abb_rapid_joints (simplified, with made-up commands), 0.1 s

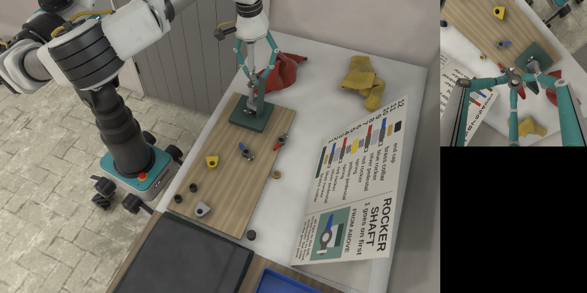R joints 125 5 -95 95 111 -85 -23, 540 149 260, 13 1 -99, -35 94 -4, 24, tips 0 -17 199, 20 11 200, -14 8 199. Torso joints 281. Camera 843 -463 937, -33 45 -83, 85 53 -5
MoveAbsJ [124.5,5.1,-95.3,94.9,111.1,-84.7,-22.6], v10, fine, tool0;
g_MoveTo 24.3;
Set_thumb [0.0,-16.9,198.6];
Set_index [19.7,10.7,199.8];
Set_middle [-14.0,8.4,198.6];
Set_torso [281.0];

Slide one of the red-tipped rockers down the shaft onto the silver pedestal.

MoveAbsJ [125.2,0.8,-91.6,94.8,110.6,-85.8,-33.3], v300, fine, tool0;
g_MoveTo 9.3;
Set_thumb [1.0,-7.7,195.6];
Set_index [3.6,0.2,194.1];
Set_middle [-6.0,4.4,195.6];
